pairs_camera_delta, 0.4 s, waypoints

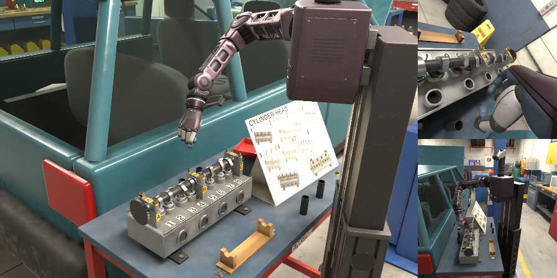R -53 22 1304, -10 90 42, -20 40 -89, 15, tips 14 20 91, 14 58 92, 5 37 62, -8 34 55, -18 33 50. Base. Camera 1559, 2 -91 -41

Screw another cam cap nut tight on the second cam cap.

position x=+59 y=+6 z=+131 rotation rx=+0.4 ry=-26.7 rz=+2.8 thumb thumb_x=-1 thumb_y=+0 thumb_z=+0 index index_x=+1 index_y=+1 index_z=+0 middle middle_x=+0 middle_y=+0 middle_z=+0 ring ring_x=+0 ring_y=+0 ring_z=-1 little little_x=+0 little_y=+0 little_z=+0 | base forward=+0 left=+0 turn_left=+0.0
